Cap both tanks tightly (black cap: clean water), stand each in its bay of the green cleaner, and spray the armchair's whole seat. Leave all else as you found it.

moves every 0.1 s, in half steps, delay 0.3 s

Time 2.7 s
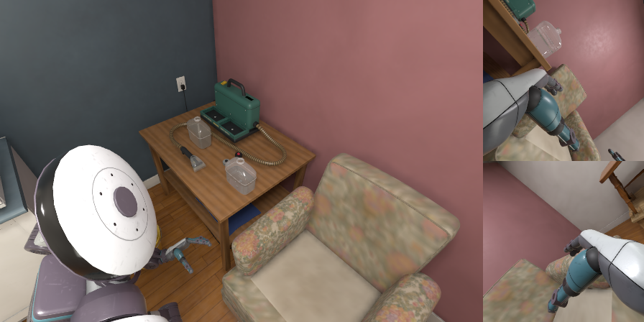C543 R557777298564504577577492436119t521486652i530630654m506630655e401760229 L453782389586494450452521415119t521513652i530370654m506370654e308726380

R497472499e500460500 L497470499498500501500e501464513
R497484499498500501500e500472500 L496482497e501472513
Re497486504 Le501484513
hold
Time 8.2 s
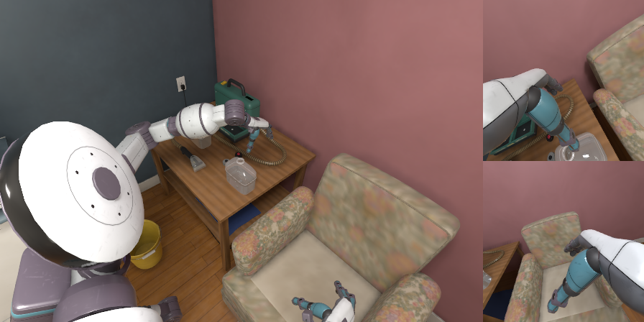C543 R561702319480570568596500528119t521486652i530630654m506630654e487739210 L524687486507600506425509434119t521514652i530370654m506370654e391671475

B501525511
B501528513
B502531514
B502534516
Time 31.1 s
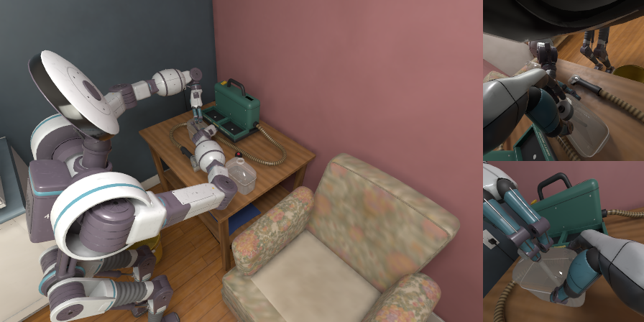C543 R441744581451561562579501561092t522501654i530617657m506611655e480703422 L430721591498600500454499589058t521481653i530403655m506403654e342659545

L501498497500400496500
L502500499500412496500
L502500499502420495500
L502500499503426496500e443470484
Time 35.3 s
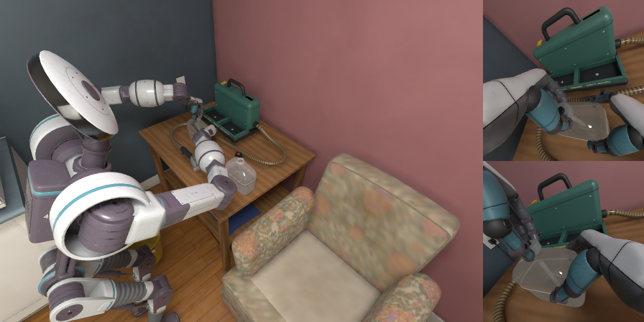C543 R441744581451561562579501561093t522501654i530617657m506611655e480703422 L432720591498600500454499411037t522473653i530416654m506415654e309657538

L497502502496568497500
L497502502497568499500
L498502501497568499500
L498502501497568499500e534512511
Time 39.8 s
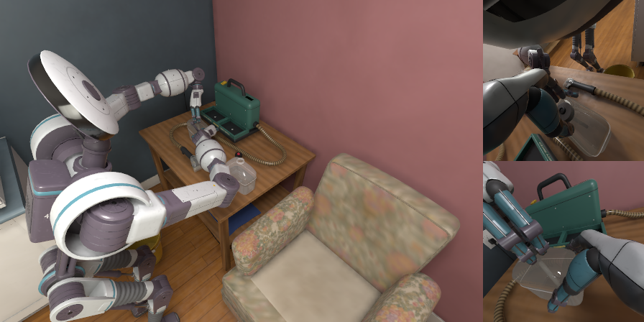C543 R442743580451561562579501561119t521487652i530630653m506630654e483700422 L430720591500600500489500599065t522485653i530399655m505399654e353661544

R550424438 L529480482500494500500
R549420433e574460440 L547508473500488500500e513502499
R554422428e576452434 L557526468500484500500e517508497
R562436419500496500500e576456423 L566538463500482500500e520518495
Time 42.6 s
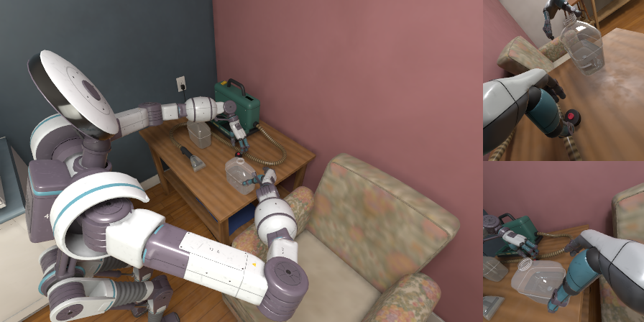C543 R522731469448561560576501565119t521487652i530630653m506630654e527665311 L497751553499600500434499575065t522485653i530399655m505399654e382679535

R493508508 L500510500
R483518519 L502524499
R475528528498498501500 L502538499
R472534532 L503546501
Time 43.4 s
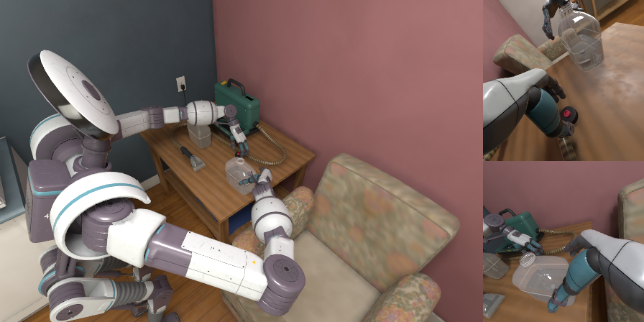C543 R517737475447561559575502566119t521487652i530630653m506630654e527671316 L498759553499600499434500575065t522485653i530399655m505399654e384683533

R485518518 L500518500
R487518517 L500510500
R488512511 L500504500
R494508506
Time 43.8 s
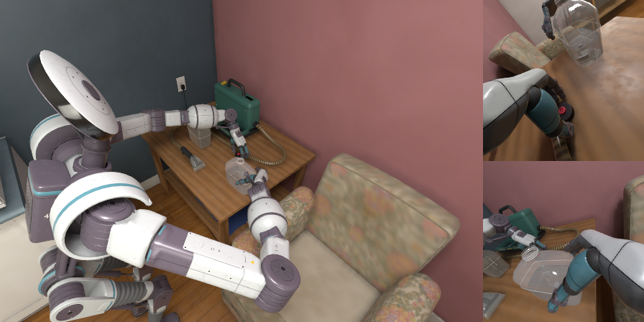C543 R513741479447561559575501566119t521487652i530630653m506630654e526679320 L498765553499600500434500575065t522485653i530399655m505399654e386686531

R499502503
Li500500499
hold
hold
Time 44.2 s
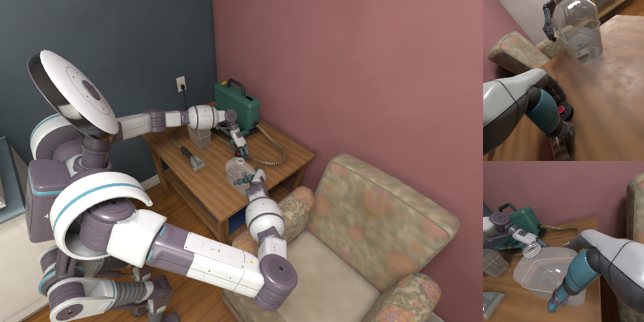C543 R511744482447561559575501566119t521487652i530630653m506630654e525683322 L498766553499600500434500575065t522485653i530399655m505399654e386687531

Rt500504501i500497501m500497500 Lt500497500i500503500m500503500
Rt500506501i500495501m500494500 Lt500495500i500505500m500505500
Rt500507501 Lt500495500m500505500
Rt500501500i500495500m500494500 Lt500496500i500505500m500505500
R500500500t500500501m500494500 Lt500496500i500504500m500505500
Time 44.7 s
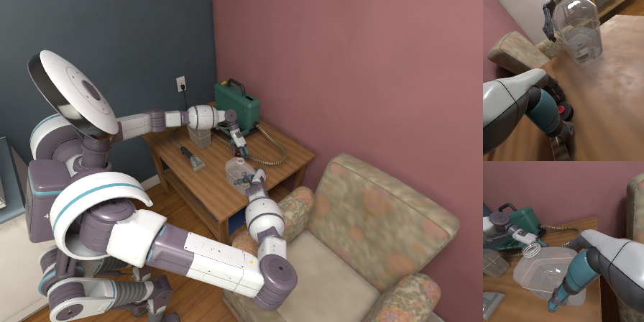C543 R511744482447561559575501566119t522488652i530628654m506628654e524683322 L498766553499600500434500575062t522484653i530401654m505400654e386687531

Ri500501500m500494500 Lt500496500i500504500m500505500
Rm500494500 Lt500496500i500504500m500505500
Rm500494500 Lt500496500i500504500m500505500
Rt500503501i500497501m500499501 Lt500496500i500504500m500505500
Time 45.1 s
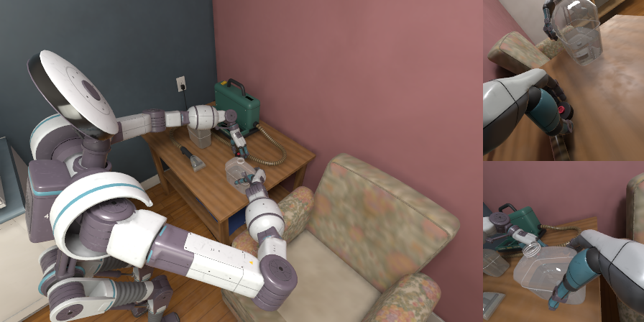C543 R511744482447561559575501566110t522491653i530623654m506619654e524683322 L498766553499600500434499575050t522478653i530408654m505408654e386687531

Rt500518503i500487502m500494500 Lt500495500i500504500m500505500
Rt500533504i500478503m500489500 Lt499495500i500504500m500505500
Rt501537502i499475502m500487499 Lt499500500i500504501m500499500
Rt501530501m500487499 Lt500488498i500505499m500503499
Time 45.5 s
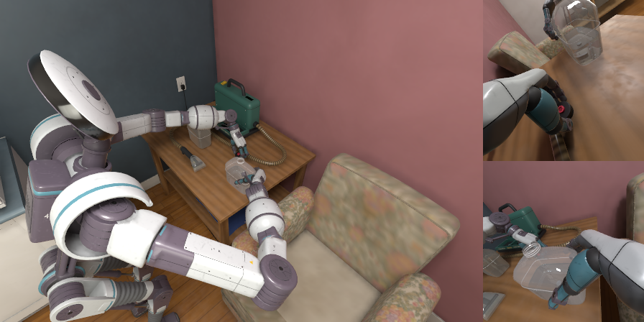C543 R511744482447561559575501566107t522492654i530623655m506617655e524683322 L498766553499600500434499575042t522475654i530412654m505413655e386687531

Rt501530500i500476501m500484499 Lt502474493i500513496m501508497
Lt504461488i500521493m501513495
Li499522493m501514495
L500494500i499524493m501515495
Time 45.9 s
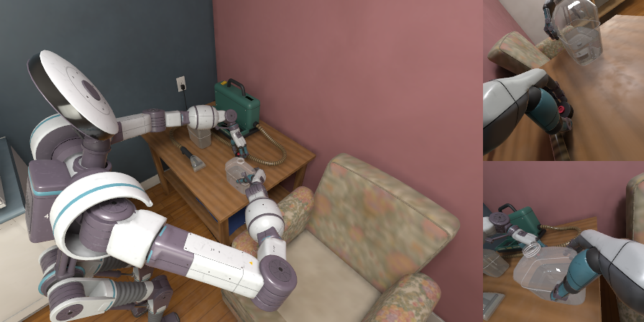C543 R511744482448561559575501566091t522504656i529617656m506615654e524684322 L498766553499600500434499575038t521473653i530414654m505414655e386687531

R497502499 L500482500
R497504499 L501464497499494498500t504463488i499523493e478480515
L499442487500480500500
R499506498 L495428475500462500500
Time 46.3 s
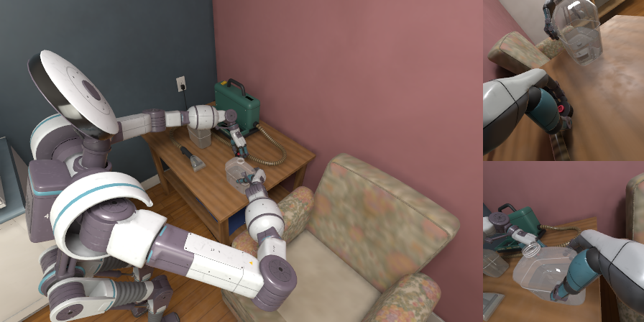C543 R511744482448561559576501565091t522504656i530616656m506614655e524684322 L498765553499600500434499575036t522472653i531415654m506415654e386686531

L495424462500448500500
L492428454499440498500
L494430453499438498500e419456527
L495434455499440498500e437452522
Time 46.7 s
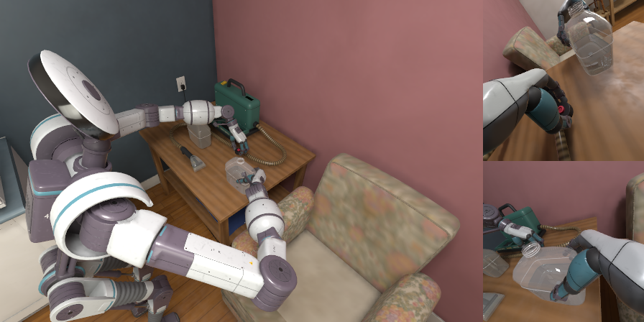C543 R511744482448561559576501566091t522504656i530616656m506614655e524684322 L497752548499600500418499557033t522469653i530416654m506416654e372680537

L496436456499442498500e451468514
L495438455499444498500e461500504
L494436453499440498500e475524496
L494432453499436498500e486516496
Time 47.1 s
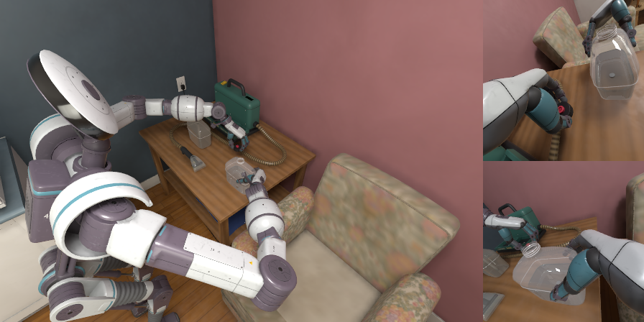C543 R511744482448561559575501566091t522504656i530616656m506614655e524684322 L496738539499600500402499517033t523469653i530416654m506416654e359671542

L496436447500432500500
L495440443500432500500
L496448436501434502500
Rt499530500i499478501m500486499 L493454435499434503500t502466489
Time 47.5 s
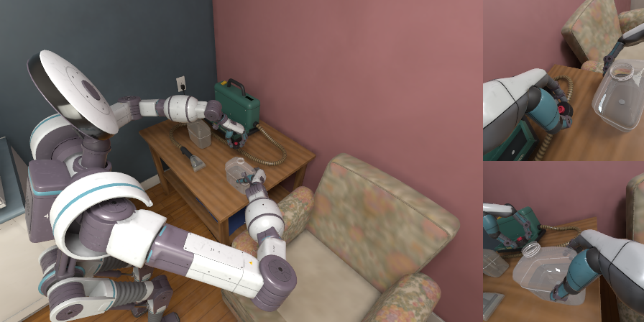C543 R511744482448561559576501566091t522504656i530616656m506614655e524684322 L494724529500600499404500473033t523469653i530416654m506416654e355674541

L494464428499432503500e578506488
L493470423502432503500e592494487
L493476419502436503500e601496480
L492482422500438504500e603498474
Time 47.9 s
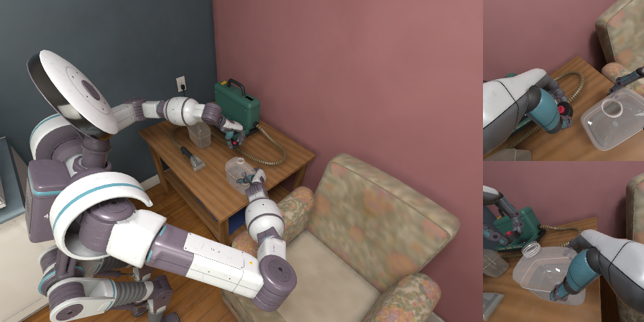C543 R511744482448561559575501566091t522504656i530616656m506614655e524684322 L493715517502600499423500436033t523469653i530416654m506416654e362676540

L492488433501448506500e593486477
L494490448501460506500e578472484
L497492467500474504500e552468491
L499498482498486505500e532472496
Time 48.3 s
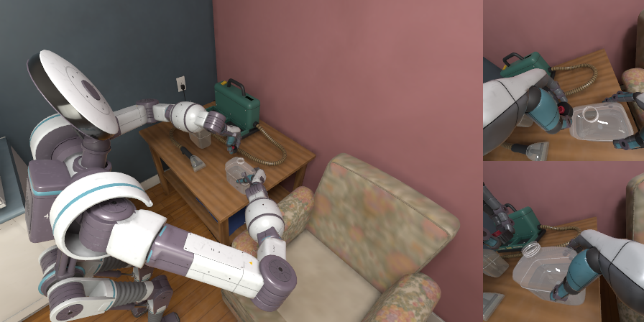C543 R511744482448561560575501566091t522504656i530616656m506614655e524684322 L492710501503600499460500408033t523469653i530416654m506416654e380676537

L499500494500494504500e517482497
hold
L500502500499500503500
hold
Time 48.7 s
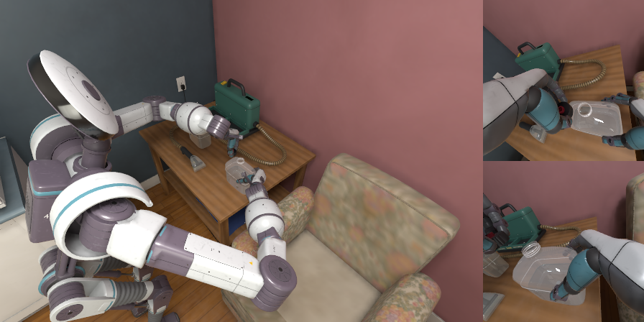C543 R511744482448561559575501566091t522504656i530616656m506614655e524684322 L491709495501600500476500403033t523469653i530416654m506416654e391670535

L502500499
Rt498530500 L510504497e509488500
L520508495e517470502
L531514494e527460499
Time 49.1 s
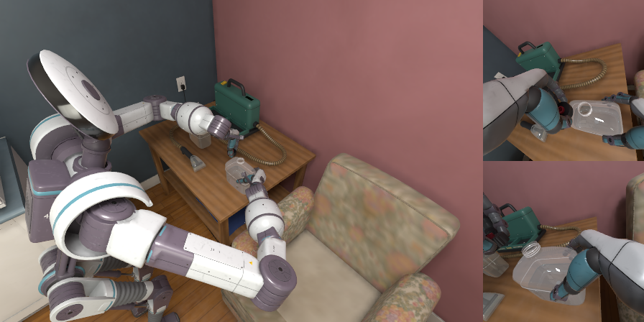C543 R511744482448561559575501566091t522504656i530616656m506614655e524684322 L491709495500600500476500403033t523469653i530416654m506416654e391670535

L539516492e534460495
L541518491e536462491
L536518491e534462490
L524518493e523478492
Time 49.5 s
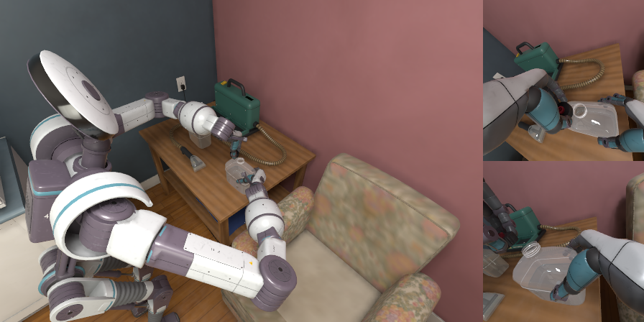C543 R511744482448561559576501566091t522504656i530616656m506614655e524684322 L497712494500600500476500403033t523469653i530416654m506415654e397663534

L512518498e510494497
L503520501
L501516502
L500510500
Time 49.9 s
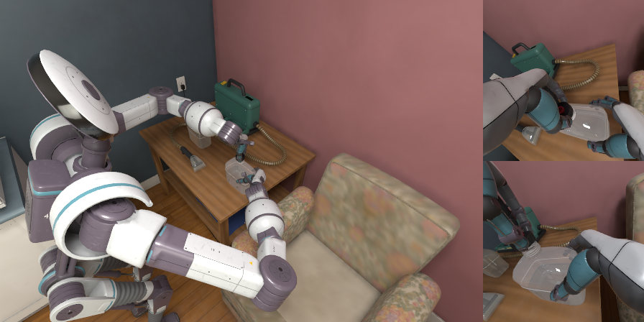C543 R511744482448561560576501566091t522504656i530616656m506614655e524684322 L502715492499600500476500403033t523469653i530416654m506415654e402658533

L500510500
hold
hold
L502506503
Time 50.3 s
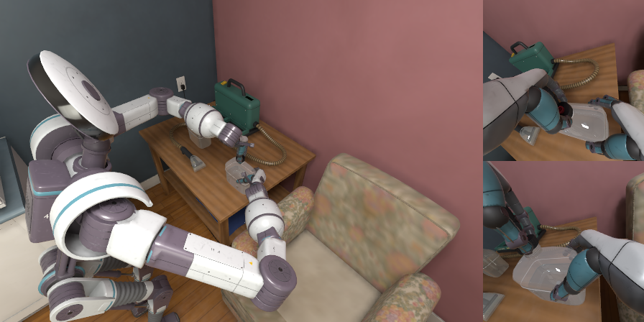C543 R511744482448561559576501565091t522504656i530616656m506614655e524684322 L502717492500600500476500403033t523470653i530417654m506416654e402659532

L501502506
L502502503
L503500501
L503500496
L502500495
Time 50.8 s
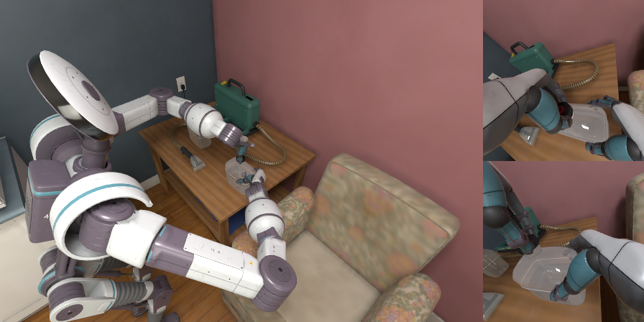C543 R511744482448561559576501566091t522504656i530616656m506614655e524684322 L502717493500600500476500403033t523470653i530417654m506416654e402659533

L500500496
L500500496
L498500497
L496500497
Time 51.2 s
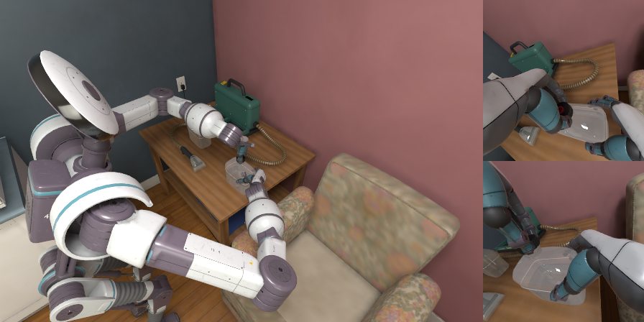C543 R511744482448561559576501566091t522504655i530616656m506614655e524684322 L503717493500600500476500403033t522470653i530417654m506415654e402659532

hold
L496500500
L497500502
L497502504
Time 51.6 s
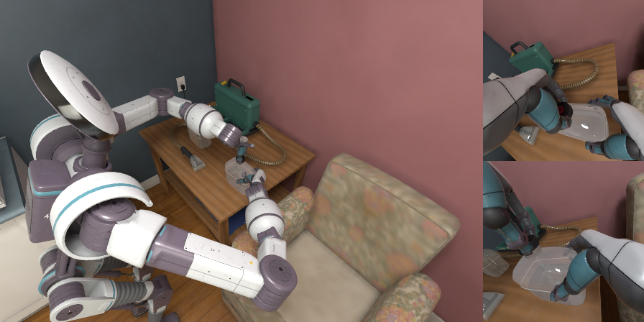C543 R511744482447561559575501566091t521503655i530616656m506614655e524684322 L502717492500600500476500403033t521469653i530417654m506415655e402659532

L500502504
L503502505
hold
L504500503
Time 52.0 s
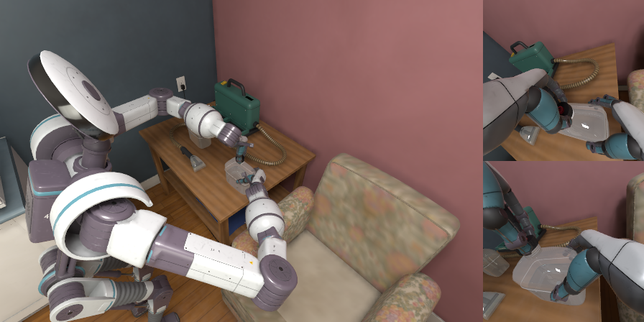C543 R511744481447561559575501566091t521503655i530616656m506614655e524683322 L502717493500600500476500403033t522469653i530417654m506415655e401659533

L502502499
L501506497
hold
Lm501515494
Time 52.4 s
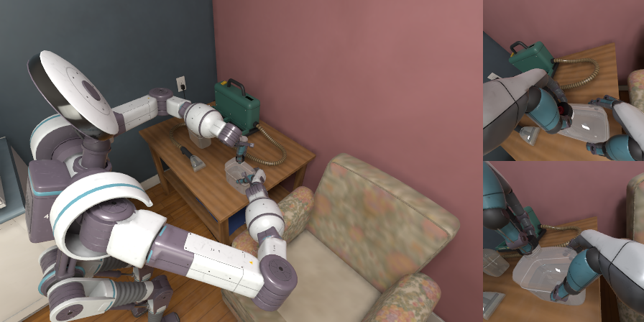C543 R511744481447561559575501566091t521503655i530616656m506614655e524683322 L502717493500600500476500403033t522470653i530417654m506415655e401659533

hold
hold
L500506500
L502510499
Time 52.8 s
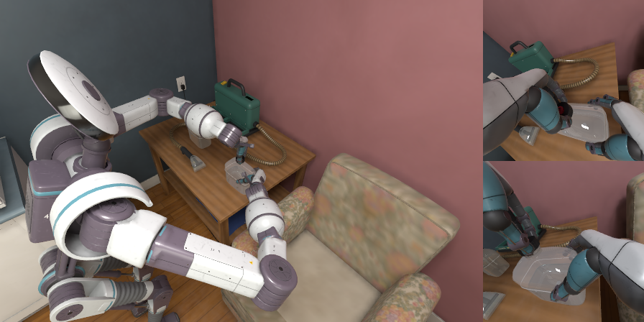C543 R511744481447561559575501566091t521503655i530616656m506614655e525683322 L502718493500600500476500403033t522469653i530417654m505415654e401660532

L502512499
L500508500500508500500e495494503
L499504498500544500500e462478522
L499502498497584499500
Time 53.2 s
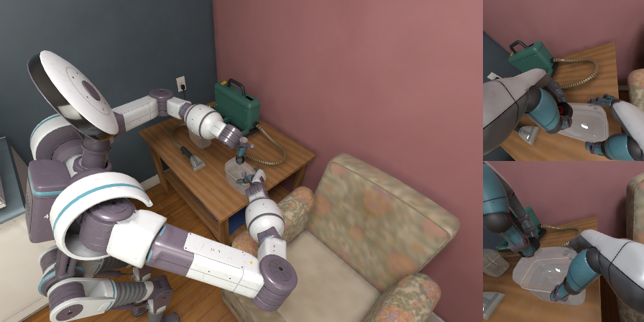C543 R511744481447561559575501566091t521503655i530616656m506614655e525683322 L502719493500600500476500403033t522470653i530417654m505415654e402661532

L496502497497606499500e398476544
L496502497497610499500
L496502500497604499500e408478531
L496502500495594498500
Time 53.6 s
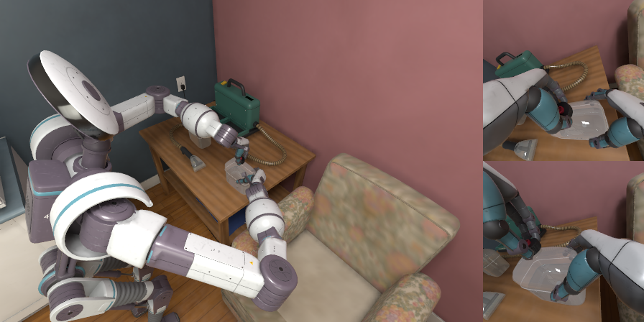C543 R511744481447561559575501566091t521503655i530616656m506614655e524683322 L502720492499600500449500414033t523470653i530417654m505415654e394657536

L497502502495586498500e443470516
L497504502496576500500
L497504502496570500500e481472506
L496504505496566500500
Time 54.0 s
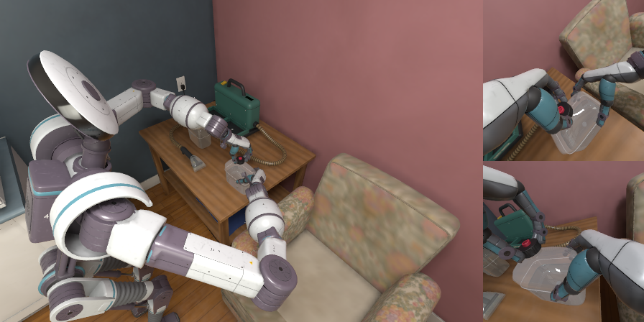C543 R511744481447561559575501566091t521503655i530616656m506614655e524683322 L501720492499600501404499471034t523471653i530417654m505415654e377653542

L497502504496564500500t500464488
L498502505497564502500
L498502505498564501500e522510494
L500502504498566501500e530512492
